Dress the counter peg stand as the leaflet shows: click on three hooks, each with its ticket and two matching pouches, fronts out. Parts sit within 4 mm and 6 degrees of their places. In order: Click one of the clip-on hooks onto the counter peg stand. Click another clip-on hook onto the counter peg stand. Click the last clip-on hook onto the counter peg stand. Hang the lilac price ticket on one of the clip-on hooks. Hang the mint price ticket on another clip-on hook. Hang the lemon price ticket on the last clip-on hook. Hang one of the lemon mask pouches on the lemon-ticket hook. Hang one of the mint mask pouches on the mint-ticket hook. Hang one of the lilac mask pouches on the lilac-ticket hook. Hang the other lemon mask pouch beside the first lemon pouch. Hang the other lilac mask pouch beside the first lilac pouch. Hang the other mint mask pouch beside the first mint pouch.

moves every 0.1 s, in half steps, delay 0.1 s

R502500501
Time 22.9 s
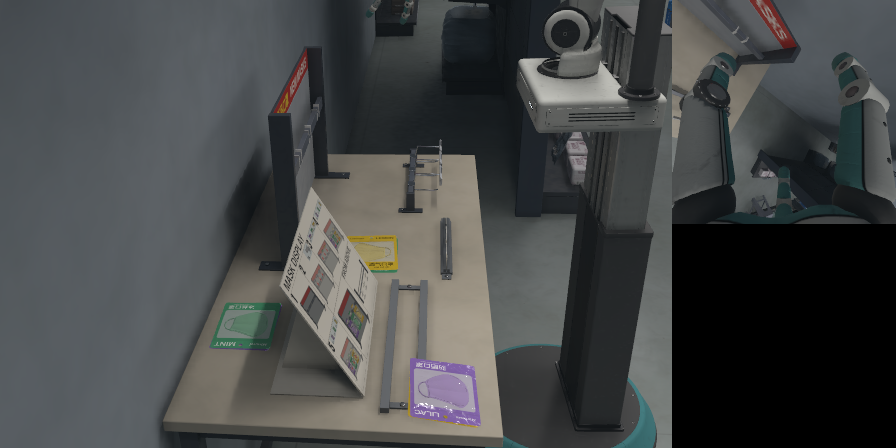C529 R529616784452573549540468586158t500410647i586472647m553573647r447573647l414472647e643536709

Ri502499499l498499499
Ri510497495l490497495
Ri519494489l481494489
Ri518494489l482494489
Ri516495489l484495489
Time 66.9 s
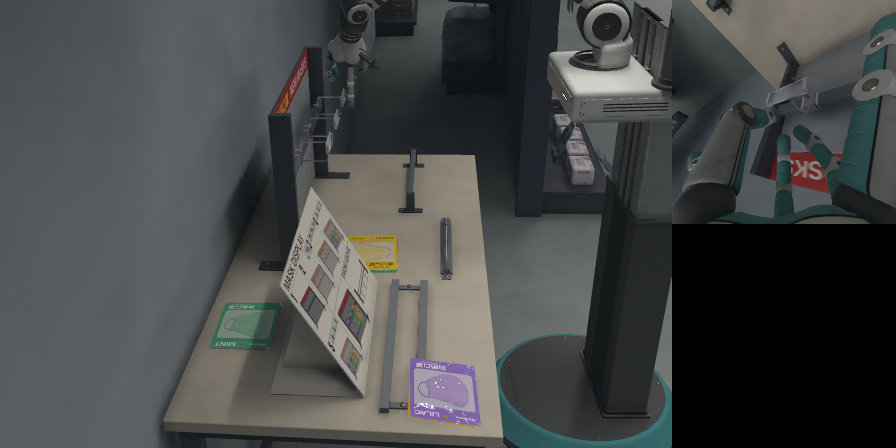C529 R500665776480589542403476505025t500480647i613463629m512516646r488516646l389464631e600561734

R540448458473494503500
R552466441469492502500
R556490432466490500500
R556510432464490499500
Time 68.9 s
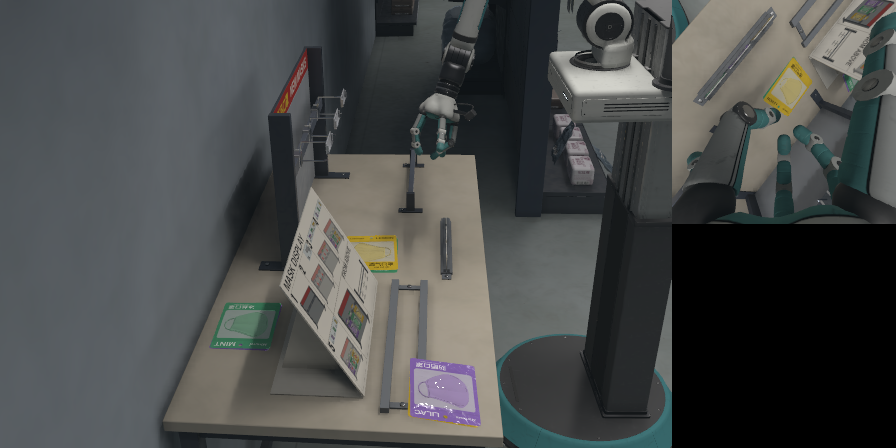C529 R554704705466587464407475528025t500480647i613463629m512516646r488517646l389464631e608553726

R542578449513494492500
R538580454513492492500
R534582460515492493500
R524576470513494492500
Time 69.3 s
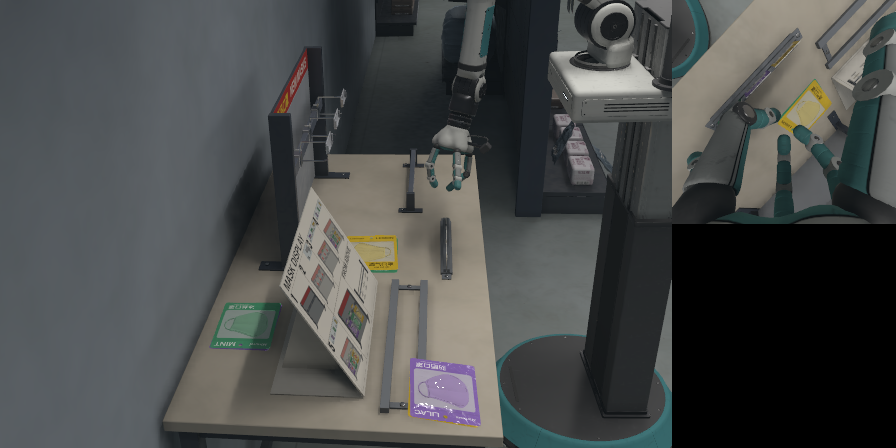C529 R562722695473592471405478520025t500480647i613463629m512516646r488517646l389464631e596564715

R518568481512496494500
R510554493508498496500
R506540499504500498500
R502520501
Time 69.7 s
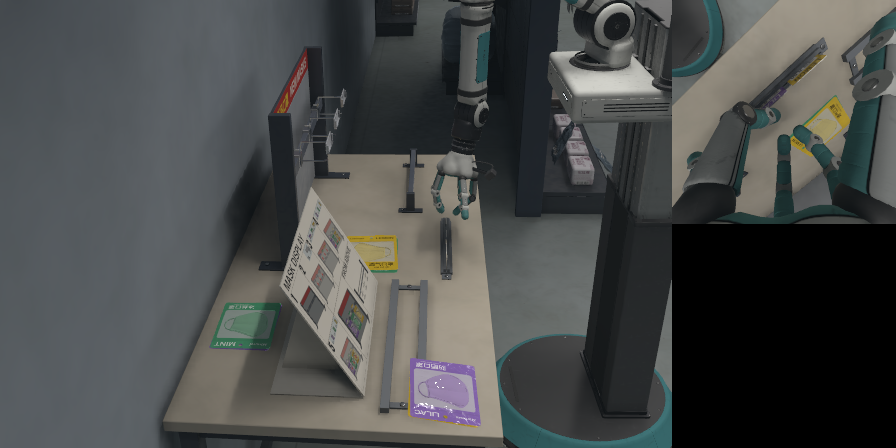C529 R564736692477595477403480517025t500480647i613463629m512516646r488517646l389464631e589574709

R502506501500500500500
hold
hold
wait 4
R500522503t500502500m499499500r500499500l498499498
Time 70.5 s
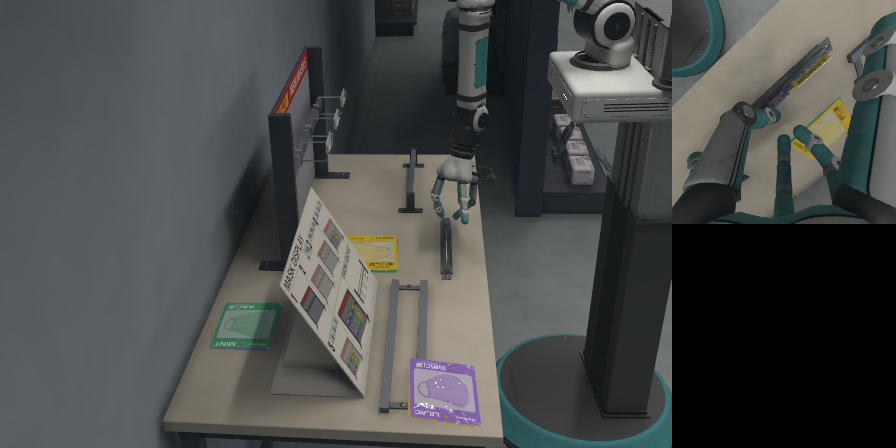C529 R564736692477594477403480517025t500480647i613463629m512516646r488517646l389464631e589575709

R500546503t500505500m498497500r502497500
R500554503t500505500
R503550502t500505500m497496500r503497500
R503540502t500505500m497496500r503497500
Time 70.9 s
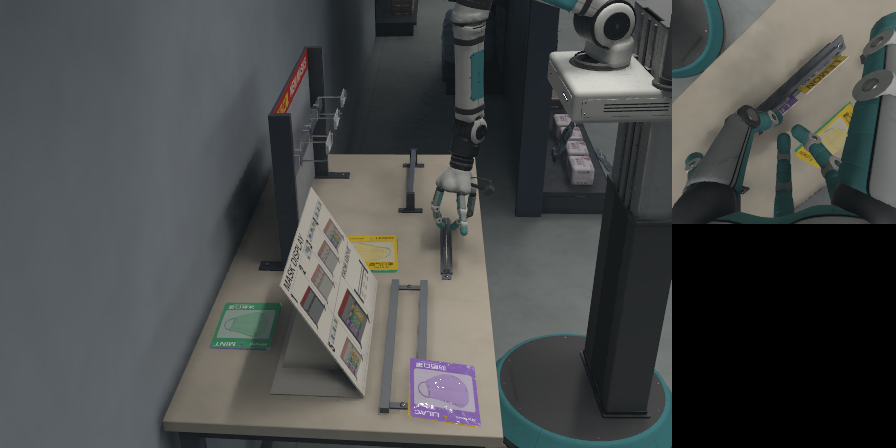C529 R564747692477595477403481517017t500485647i613463629m510514646r490514646l388464630e583586708

R503528502t500505500m497496500r503497500
R503514502t500505500m497496500r502496500
R502504501t500505500m497496500r502496500
Rt500505500m497496500r503496500
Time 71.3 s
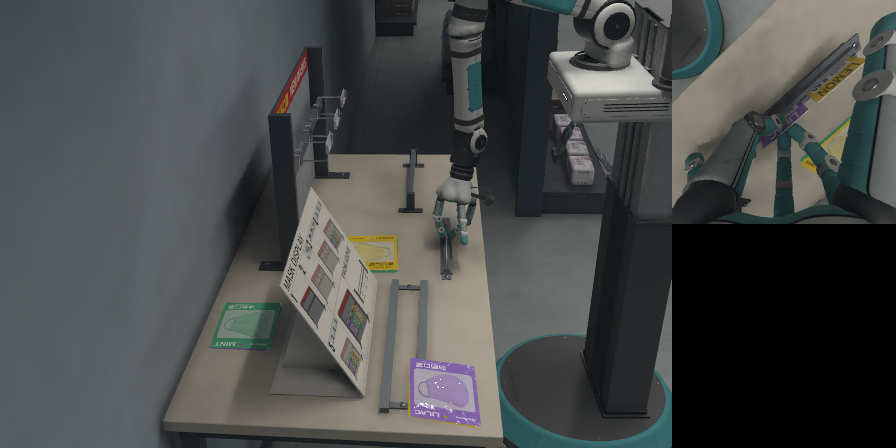C529 R564751692477595477403480517006t500491647i613463629m507509647r492510647l387464630e581590707

Rt500505500m496495501r503496500
Rt500501500m496495502r504495500
Rt500502499m497497498r504495501
R502496501t500506496i499501501m495494494r504496496l501500500
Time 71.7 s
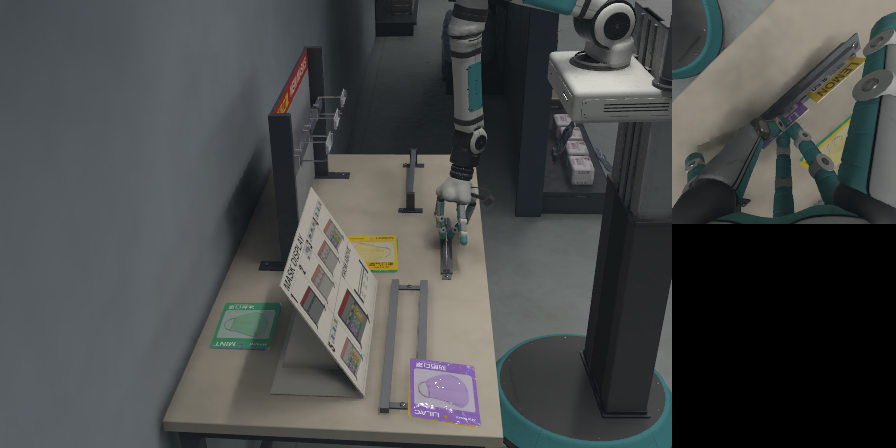C529 R564751692477595477403480517002t500493648i613463629m506507651r493508649l387464630e581590707

R502478501t500511493i496502504m493492491r506493492l504501503
R500454503t500513492i494502505m492490491r508492491l507502506
R497432505493504503500t500511494i494502505l506502505
R488416506485506504500i494502505l504501503
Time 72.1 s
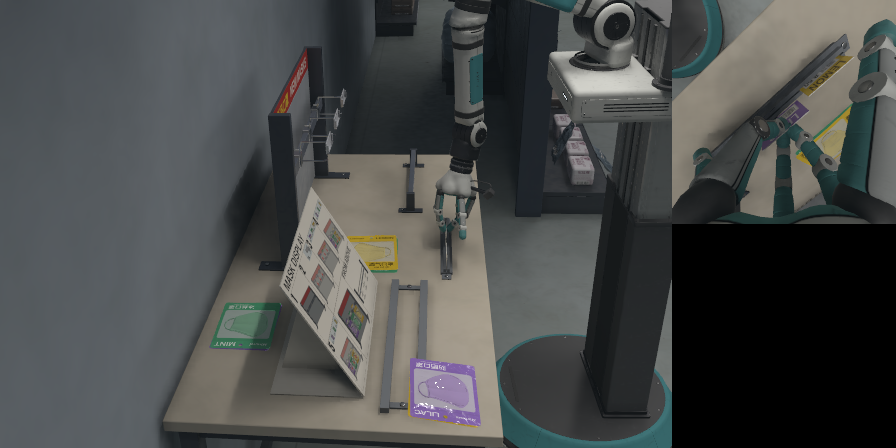C529 R563740692475593474404480519000t500495646i606466635m506507648r493508647l397467638e585582709

R477408505479508505500i494502505r507491493l503501502
R465406507477510508500i494502505
R458408507475508507500
R453408508475506504500
